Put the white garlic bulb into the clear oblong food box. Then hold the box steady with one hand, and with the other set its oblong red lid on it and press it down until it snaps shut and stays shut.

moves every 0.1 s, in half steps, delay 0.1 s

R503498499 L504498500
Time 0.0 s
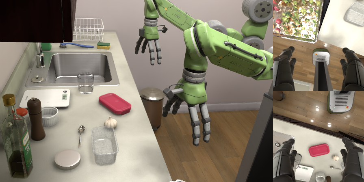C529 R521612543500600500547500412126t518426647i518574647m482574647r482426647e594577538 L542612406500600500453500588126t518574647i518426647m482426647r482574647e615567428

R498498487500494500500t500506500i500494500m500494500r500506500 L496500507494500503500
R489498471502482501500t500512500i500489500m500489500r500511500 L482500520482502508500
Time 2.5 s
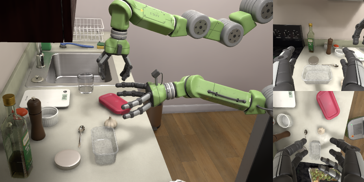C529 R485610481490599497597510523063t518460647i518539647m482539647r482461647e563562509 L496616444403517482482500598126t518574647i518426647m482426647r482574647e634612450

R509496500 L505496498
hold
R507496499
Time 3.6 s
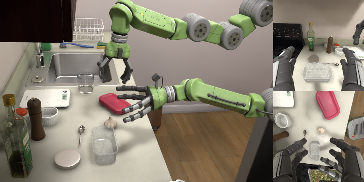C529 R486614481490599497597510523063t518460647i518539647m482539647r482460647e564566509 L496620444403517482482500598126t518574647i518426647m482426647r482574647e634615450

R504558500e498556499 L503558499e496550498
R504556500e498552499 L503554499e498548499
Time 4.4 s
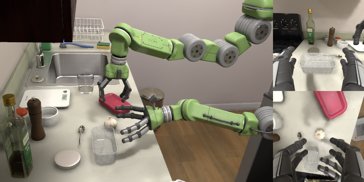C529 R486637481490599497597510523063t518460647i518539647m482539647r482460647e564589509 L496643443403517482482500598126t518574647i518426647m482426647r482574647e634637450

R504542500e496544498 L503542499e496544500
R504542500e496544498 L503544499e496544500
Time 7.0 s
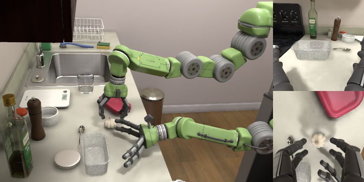C529 R485656481490599497597510523063t518460647i518539647m482539647r482460647e563606509 L492657435403517481481500598126t518601627i518398629m482398629r482601629e631651448

R500536500 L441518463
R501530498 L445520476
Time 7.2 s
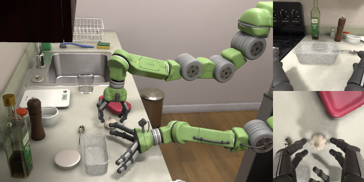C529 R485662481490599498597510523063t518460647i518539647m482539647r482460647e563609509 L484659429403517481480500598126t518601627i518398629m482398629r482601629e622645445

R500522500 L457518487
R504514500 L473512494
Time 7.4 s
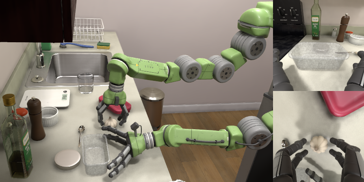C529 R484664481490599497597510523063t518460647i518539647m482539647r482460647e563610509 L479661428403517481480500598126t518601627i518398629m482398629r482601629e617641444

R504508500 L486506497
hold
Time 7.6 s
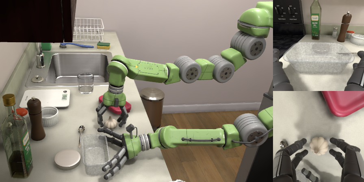C529 R484665481490599497597510523063t518460647i518539647m482539647r482460647e563611509 L477662428403517481480500598126t518601627i518398629m482398629r482601629e615640444

hold
L504498500
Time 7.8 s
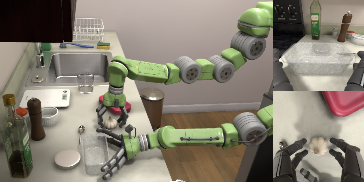C529 R484666481490599497597510523063t518460647i518539647m482539647r482460647e563611509 L477662428403517481480500598126t518601627i518398629m482398629r482601629e614639444

hold
hold
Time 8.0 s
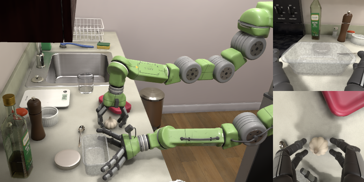C529 R484666481490599497597510523063t518460647i518539647m482539647r482460647e563611509 L476662428403517481480500598126t518601627i518398629m482398629r482601629e614639444

hold
R504498500
L507496499
L507494499
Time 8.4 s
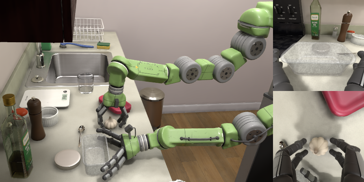C529 R484666481490599497597510523063t518460647i518539647m482539647r482460647e563611509 L476662428403517481480500598126t518601627i518398629m482398629r482601629e614639444

L507494499
hold
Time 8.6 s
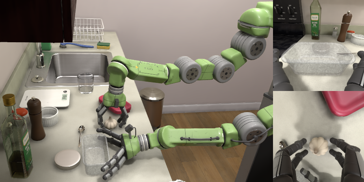C529 R484666481490599497597510523063t518460647i518539647m482539647r482460647e563611509 L477662428403517481480500598126t518601627i518398629m482398629r482601629e614639444

hold
Rt500501500i500499500m500499500r500501500
R504500500t500506500i500494500m500494500r500506500
R504502500t500512500i500488500m500488500r500512500
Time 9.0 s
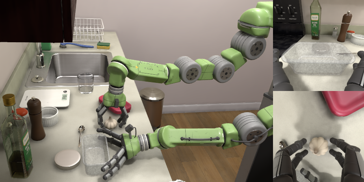C529 R484666481490599497597510523062t518461647i518539647m482539647r482461647e563611509 L477662428403517481480500598126t518601627i518398629m482398629r482601629e614639444

Rt500512500i500488500m500488500r500512500
Rt500512500i500488500m500488500r500512500
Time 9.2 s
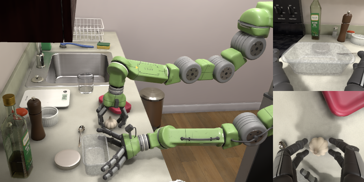C529 R484666481490599497597510523048t518468647i518532647m482532647r482468647e563612509 L477662428403517481480500598126t518601627i518398629m482398629r482601629e614639444

Rt500513500i500495500m500487500r500505500
Rt500503499i500495499m500497499r500505499
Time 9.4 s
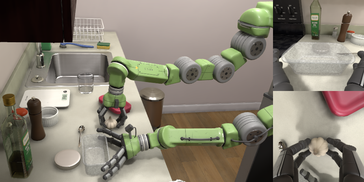C529 R484666481490599497597510523041t518473647i518530647m482527647r482471647e563612509 L477662428403517481480500598126t518601627i518398629m482398629r482601629e614639444

Rt500505497i500488496m500491496r500511496 Li500499500m500505505r500494506
Rt500509496i500481494m500485494r500516495 Lm500512510r500488509
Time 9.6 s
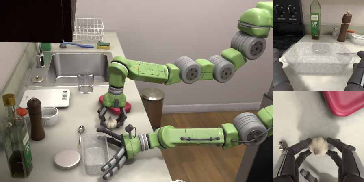C529 R484666481490599497597510523041t519473648i518530648m482527648r482471647e563612509 L477662428403517481480500598126t518601627i518398628m482398629r482601629e614639444

Rt500511496i500482495r500516495 Lm500516511r500484511
Ri500484496 Lm500516511r500483510
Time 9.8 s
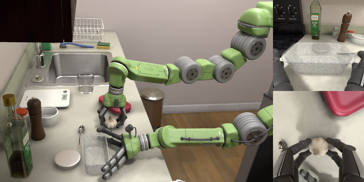C529 R484666481490599497597510523039t519473647i518528646m482526646r482472647e563612509 L477662428403517481480500598126t518601627i518396628m482404635r482594635e614639444

Lm500517509r500485508
Lm500514507r500488507
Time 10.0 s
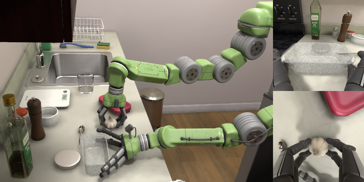C529 R484666481490599497597510523038t519474646i518528646m482526646r482472646e563612509 L477662428403517481480500598126t518601627i518396628m482414641r482584641e614639444

Lm500512505r500489506
Lm500518507r500487506
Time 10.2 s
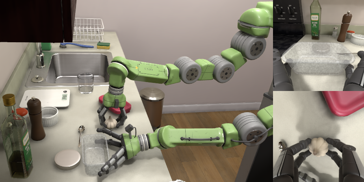C529 R484666481490599497597510523038t519474646i518528646m482526646r482472646e563612509 L477662428403517481480500598126t518601627i518397628m482418643r482582643e614639444

Lm500518507r500485506
hold
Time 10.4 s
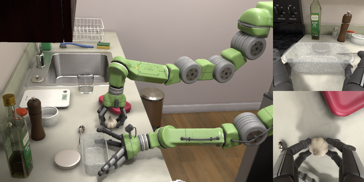C529 R484666481490599497597510523038t519474646i518528646m482526646r482472646e563612509 L477662428403517481480500598126t518601627i518397628m482420644r482582643e614639444

hold
Lm500516506
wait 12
R504474500 L510496503500502500500
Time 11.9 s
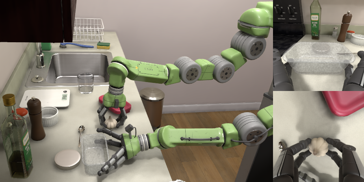C529 R484666481490599497597510523038t519474646i518528646m482526646r482472646e563612509 L477662428403517481480500598126t518601627i518397628m482420644r482582643e614639444

R503448499 L517496507500506500500
R506418494 L523496513500508500500
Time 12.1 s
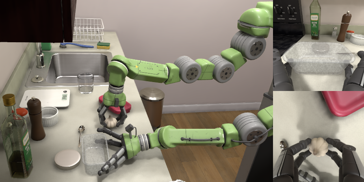C529 R484662481490599497597510523038t519474646i518528646m482526646r482472646e563609509 L478662429403518482482500598126t518601627i518397628m482420644r482582643e616640444

R509404487500498500500 L526498515500510500500
R512412466498482504500 L528496520500512500500
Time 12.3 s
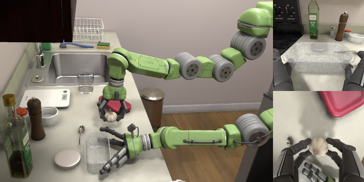C529 R484652480490599497597511523038t519474646i518528646m482526646r482472646e563604508 L480662431403518486485500599126t518601627i518397628m482420644r482582643e618640444

R515438449494464506500 L531498522500514500500
R519466437492448510500 L534498526499516502500
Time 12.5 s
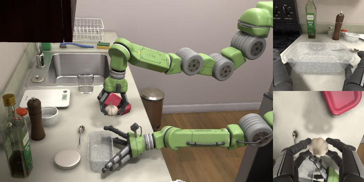C529 R485646476489599495594512531038t519474646i518528646m482526646r482472646e563601507 L482662432402518489489500599126t518601627i518397628m482420644r482582643e619640444

R519482437491438511500e509514484 L536498529501518503500e516432495
R520496435491434511500 L541496534502522501500e528474495
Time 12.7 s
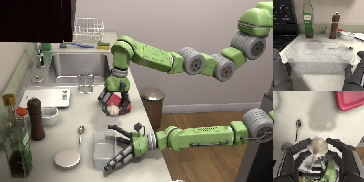C529 R487643467486598488583518554038t519474646i518528646m482526646r482472646e565601504 L485662434402516493493501600126t518601627i518397628m482420644r482582643e622631444

R517502436490434510500 L546498541501526498500e541510495
R518502434490434510500 L552504547501530494500e549520495
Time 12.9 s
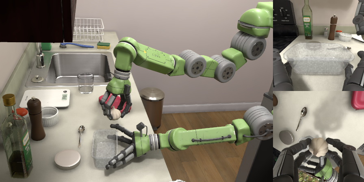C529 R488644461486597482567522571038t519474646i518528646m482526646r482472646e565602503 L486659436401513496497501600126t518601627i518397628m482420644r482582643e623631444

R520504435489436512500 L556516547501528489500e550528496
R518506439489438512500i501484496m501487497r501516496 L553516536501522489500e543526496
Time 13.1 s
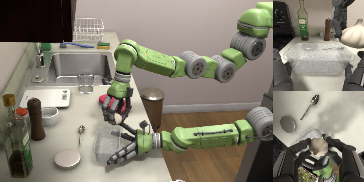C529 R490644454488596476548527584038t519474646i518528646m482526646r482472646e566603501 L490660441401514506506500600126t518601627i518397628m482420644r482582643e628633444

R517510445491444511500 L539508521501514494500e529522498
R513508457493456508500 L520498513500510500500
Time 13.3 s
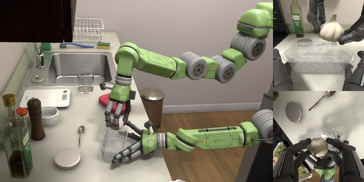C529 R492645447490595470528532591038t519474646i518528646m482526646r482472646e566603500 L495662444402517511511500599126t518601627i518397628m482420644r482582643e632635443

R509508471494468506500 L511498509
R503504486495482504500 L506498506500504500500
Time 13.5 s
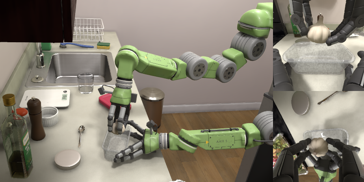C529 R492646444492594467516534593038t519474646i518528646m482526646r482472646e565603499 L496662445402517513513500599126t518601627i518397628m482420644r482582643e633636443

hold
R504496502
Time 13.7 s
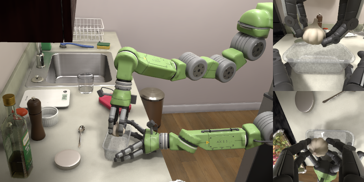C529 R492647443492594466513534593038t519474646i518528646m482526646r482472646e565603499 L496662445403518514514500599126t518601627i518397628m482420644r482582643e633636443

hold
hold
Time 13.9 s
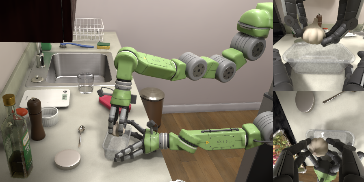C529 R492646443492594466513535593038t519474646i518528646m482526646r482472646e565603499 L496662445403518514515500599126t518601627i518397628m482420644r482582643e633636443

hold
L501498498
Ri501484495m501486496r501516495 L500500500
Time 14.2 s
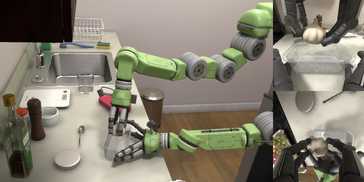C529 R492646443492594466513535593038t519474646i518528646m482526646r482472646e565603499 L496662445403517514515500599126t518601627i518397628m482420644r482582643e633636443

Ri501484495m501486496r501516495
Ri501484495m501487496r501516495
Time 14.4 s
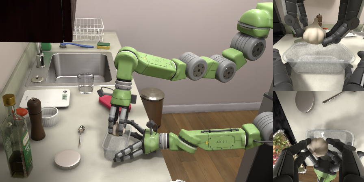C529 R492646443492594466513535593038t519474646i518528646m482526646r482472646e565603499 L495662445403517514514500599126t518601627i518397628m482420644r482582643e633636443

Ri501484496m501486497r501516496
Ri501484496m501486497r501516496
R504508500i501484496m501486497r501516496
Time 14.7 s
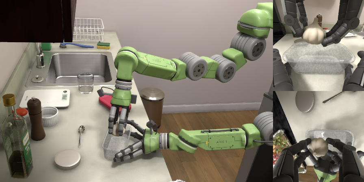C529 R492646443492594466513535593038t519474646i518528646m482526646r482472646e565603499 L495662445403517514514500599126t518601627i518397628m482420644r482582643e633637443

R504522502500502500500i501484496m501486496r501516496
R502540501i501484496m501486496r501516496
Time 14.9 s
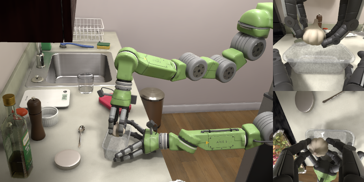C529 R493649443492594466514535593038t519474646i518528646m482526647r482472646e565604499 L495662445403517514514500599126t518601627i518397628m482420644r482582643e633637443

R502554501i501484496m501486496r501516496
R502558501i501484496m501486496r501516496
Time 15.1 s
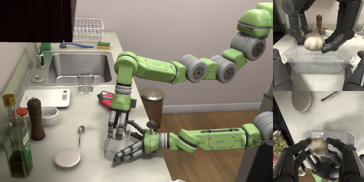C529 R492652443492594466514535593038t519474646i518528646m482526646r482472646e566606499 L495662445403517514514500599126t518601627i518397628m482420644r482582643e633637443

R504550500i501484496m501486496r501516496
R504536500i502484496m502486496r502516496
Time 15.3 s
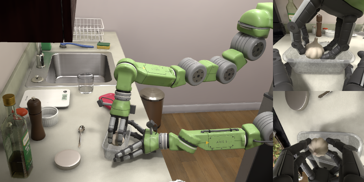C529 R492660443492594466514535593038t519474646i518528646m482526646r482472646e566611500 L495662445403517514514500599126t518601627i518397628m482420644r482582643e633636443

R504522502i502484496m502486496r502516496
R504512502i502484496m502486496r502516496
